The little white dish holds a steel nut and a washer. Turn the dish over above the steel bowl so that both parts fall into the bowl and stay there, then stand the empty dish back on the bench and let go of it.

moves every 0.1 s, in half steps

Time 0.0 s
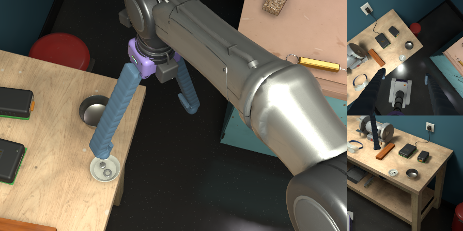C562 R509773386500600500584500553190e560631297

R502498499
R492514503498492494500
R481540512493482488500
R467566519490474480500
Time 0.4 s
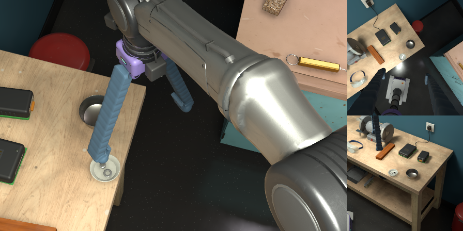C562 R507780388506600497579497561190e555635303

R462580523490470477500
R464584519490468477492
R466584518492468479500
R467588519492470479479
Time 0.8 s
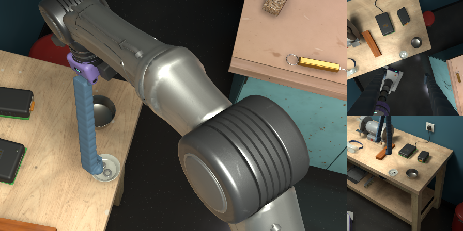C562 R499796392523597493563491577182e534654319

R466590518492470479500
R468590517493470480500
R472590516493470480474
R475588513493470480500
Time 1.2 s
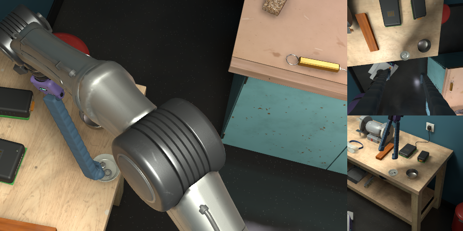C562 R492817397541591492542489590145e514678330

R475590513493470480468
R478590514493470480500
R482588513493468480500
R487588512492466479495
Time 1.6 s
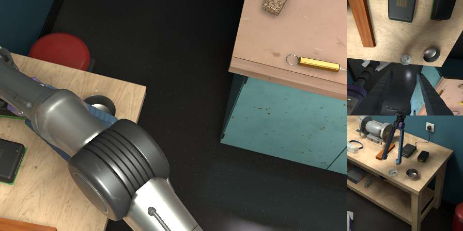C562 R486840400558582497516492598109e498705334

R492584509490466477500
R496580508492466476500
R502562506493470480500
R507542502496476485500
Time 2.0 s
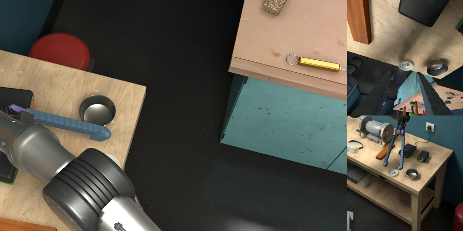C562 R486857402570571506492500600108e486731333

R506518501500486493500
R502504499
R500496500501498502500
hold
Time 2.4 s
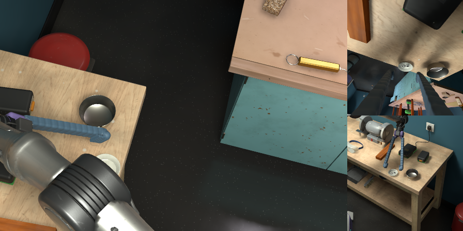C562 R486858402571569509488500599108e484734332

hold
hold
hold
R503496498
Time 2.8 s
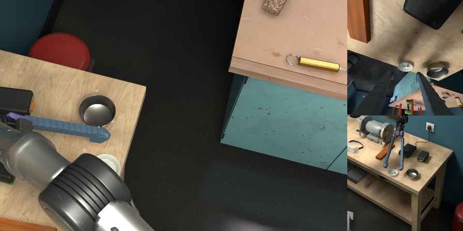C562 R486858402571570509488500599108e484733332

R503494498
hold
hold
hold
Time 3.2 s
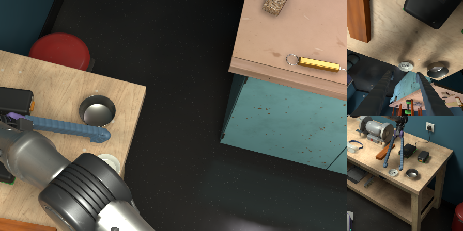C562 R486858402571570509488500599108e484733331

R510512497
R519530496
R518536497
R512534499
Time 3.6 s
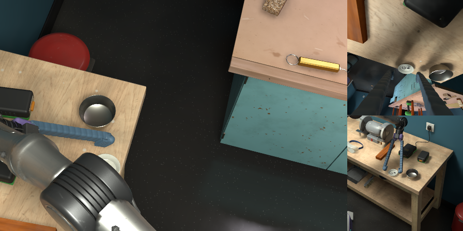C562 R489865402571569509488500599108e485735332

R506528498
R503520498
R502510499
hold
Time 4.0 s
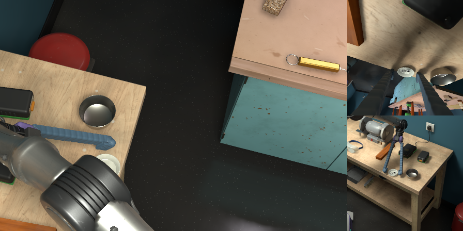C562 R490869402571569509488500599108e484738333

hold
R499496498500500500460
R499496498500500500460
R502496499500500500460
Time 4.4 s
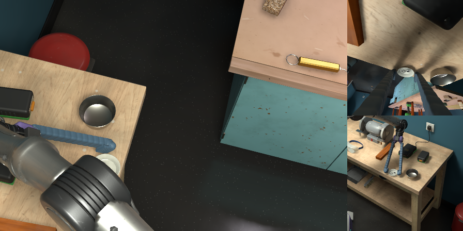C562 R490869402571569509488500599090e484738333

R502496499500500500476
hold
hold
hold
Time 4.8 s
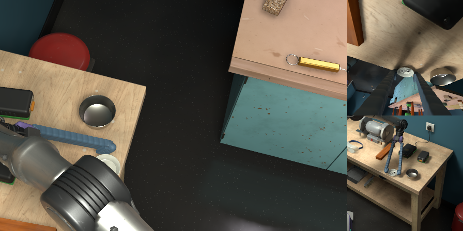C562 R490869402571569509488500599081e484739333

hold
R500470500
R499444506
R491428522499498508500
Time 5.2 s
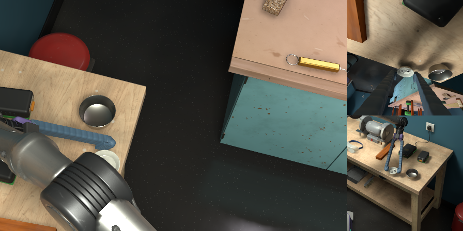C562 R489862403571570510487500599081e485734333

R484430542498498514500
R475448563496498521500
R467470579495496526500
R463486585497494530500
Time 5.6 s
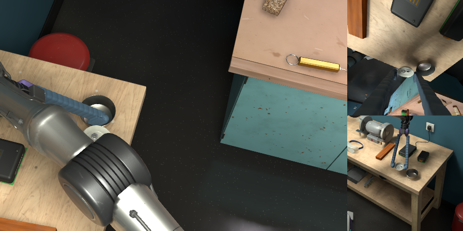C562 R483853418558581508485502599081e492726338

R462492586498494531500
R462498583497492532500
R464504582497494532500
R470506567499496528500
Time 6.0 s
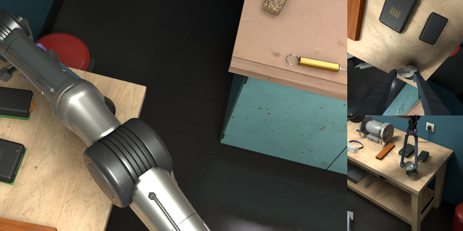C562 R475853436538592506481502598081e501730348

R477504550500496523500
R487500527
R496498508502498506500
hold
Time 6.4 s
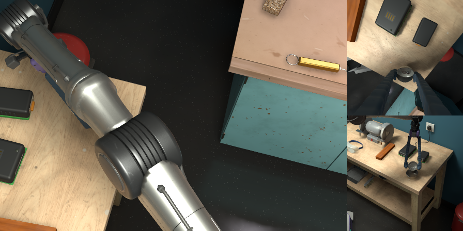C562 R472854441530595506479500598081e506730351

hold
hold
hold
R503498498
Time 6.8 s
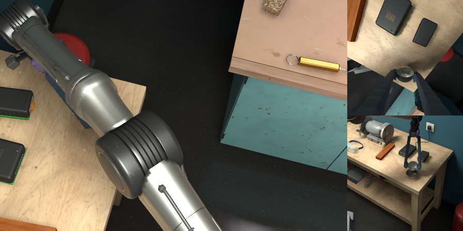C562 R472854441530595507479500598081e506729351

hold
R500496497
R500496497
hold
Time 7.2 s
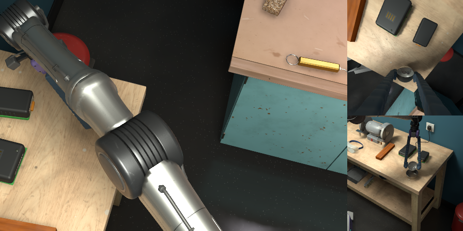C562 R472854441530595507479500598081e506728351

hold
R500498497499500508500
R500498497496500518500
R502496499493500530500
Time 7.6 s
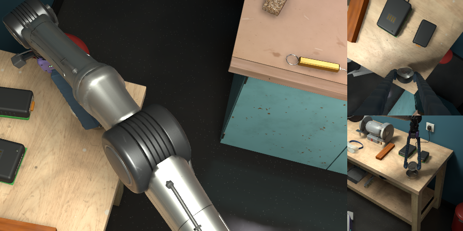C562 R472855441522597505479500598081e509723352

R500498497492500536500
R502498499491500539500
R502498499491500539500
R502498499491500539500
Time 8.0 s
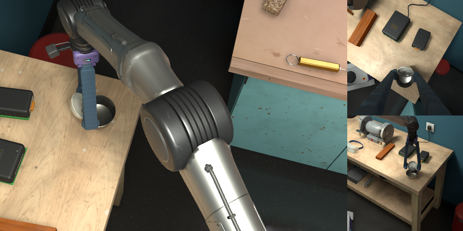C562 R472855441495600499479500598081e524706356

R503498500491500539500
R504498499490500537500
R506498501490500537500
R506500501491500539500
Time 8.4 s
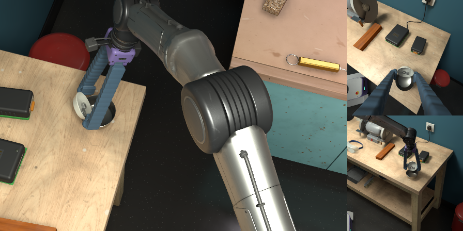C562 R473856441469595493479500598081e540702361

R508498501491500539500
R510496500491500539500
R508496501491500539500
R508498501491500539500
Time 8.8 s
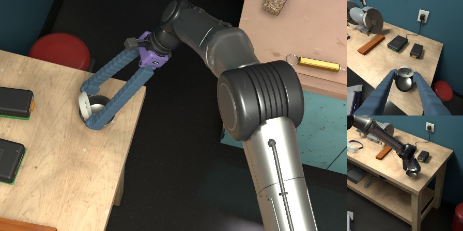C562 R474856441447584488479500598081e555706368

R511498502493500538500
R511498502493500538500
R510496500491500539500
R508496501493502540500
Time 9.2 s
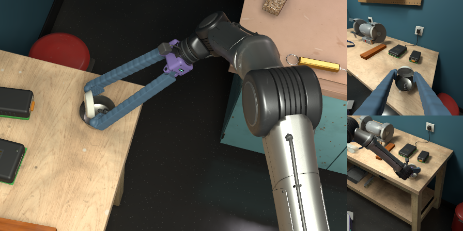C562 R476857442425564483478501598081e568718376

R508498501493502540500
R508498501493500540500
R508498501491500539500
R507500500493502538500
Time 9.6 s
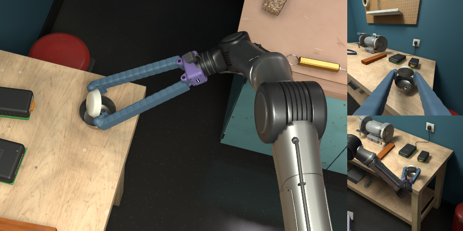C562 R478857443412544480478501597081e579740382

R507498500493502538500
R507496500495502534500
R507498500496502528500
R502496496498502517500
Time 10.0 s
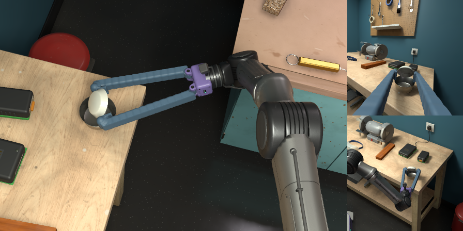C562 R480857443405520478478500598081e585763384

R500496497
hold
hold
hold
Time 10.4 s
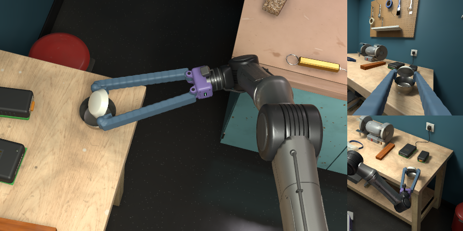C562 R480857443404519479479500598081e585765384

hold
R499494498
hold
hold
R502494499
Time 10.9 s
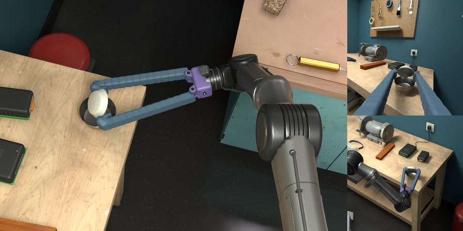C562 R479857443404519479479500598081e585765384

hold
hold
R500496497502500489500
R504496495504502475500
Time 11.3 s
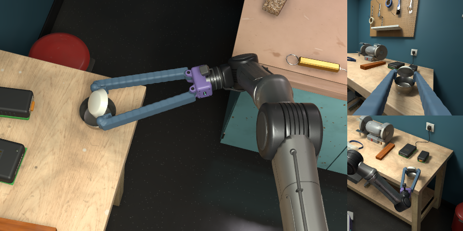C562 R479857443404521480479500598081e585762384

R507492490507500465500
R508488487507498460500
R506488485508498457500
R507488482508498457500
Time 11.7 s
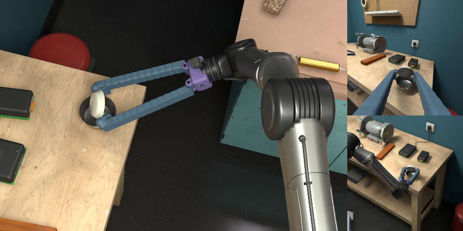C562 R480856441413546484482500598081e580732381

R510484477506498458500
R509484476506498458500
R509488471506498458500
R509490468506498458500
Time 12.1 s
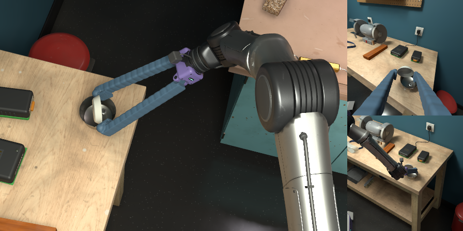C562 R482854436429570488482499598081e570705372

R509492468506500458500
R509494466505500459500
R508496464505500459500
R508500464506500458500
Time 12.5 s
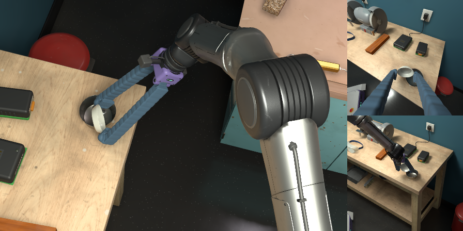C562 R484853430449586491483500599081e557688360

R510502463506500458500
R509502461505500459500
R510502463505500459500
R509502461506502458500
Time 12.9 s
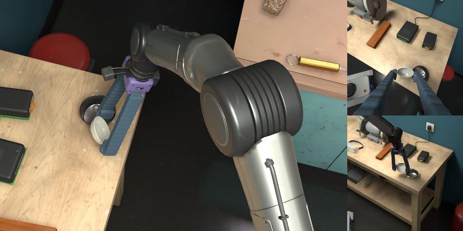C562 R486854422476597496483500599081e543681350

R507500462506502458500
R508498464506500458500
R508496467506500461500
R508494467506502461500
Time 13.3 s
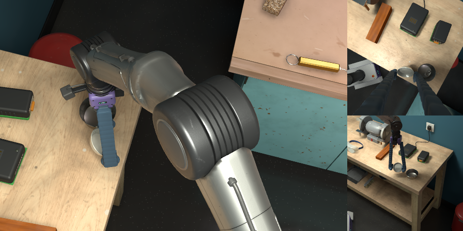C562 R488855413508600501484500599081e526681341

R508494467506502458500
R507500470506502458500
R505506474506502458500
R507510475507502460500
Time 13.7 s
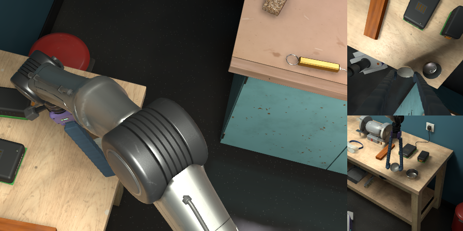C562 R489855407537593505486501599081e508693336

R503514478507502460500
R503518480506500461500
R504524485506500461500
R503524488505502464500
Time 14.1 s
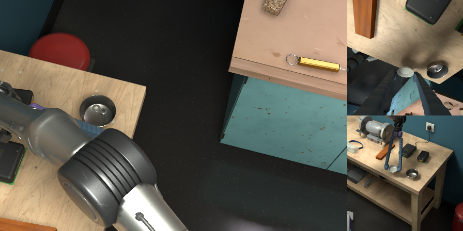C562 R489859403561579508487501599081e491716334

R503530490505500474500
R504536495504500485500
R505536496502500493500
R502530499
